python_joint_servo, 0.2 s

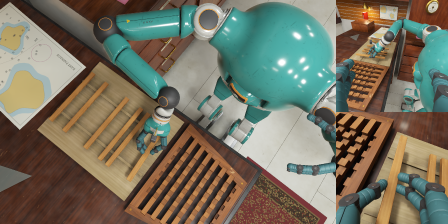R joints 98 73 -71 137 -134 76 -23, 514 -139 845, 63 13 -77, 40 -90 17, 14, tips 0 -16 145, 12 18 147, -12 12 147. L joints 48 66 55 137 -42 87 -84, 267 204 1128, 19 -91 -38, -98 -21 3, 126, tips 0 75 145, 12 -74 147, -12 -74 147. Torso joints 360. Base. Camera 601 21 1836, -23 -19 -95, -64 77 0
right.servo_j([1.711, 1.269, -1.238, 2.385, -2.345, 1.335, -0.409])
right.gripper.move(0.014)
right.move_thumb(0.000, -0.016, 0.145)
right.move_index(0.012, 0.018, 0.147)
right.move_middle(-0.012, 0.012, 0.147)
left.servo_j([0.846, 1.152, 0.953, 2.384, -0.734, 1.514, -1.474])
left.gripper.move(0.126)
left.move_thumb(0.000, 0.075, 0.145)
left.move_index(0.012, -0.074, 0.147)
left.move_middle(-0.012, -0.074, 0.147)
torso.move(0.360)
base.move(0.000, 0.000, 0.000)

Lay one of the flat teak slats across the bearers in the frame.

right.servo_j([1.718, 1.288, -1.225, 2.387, -2.289, 1.225, -0.538])
right.gripper.move(0.000)
right.move_thumb(0.000, -0.011, 0.144)
right.move_middle(-0.012, 0.005, 0.145)
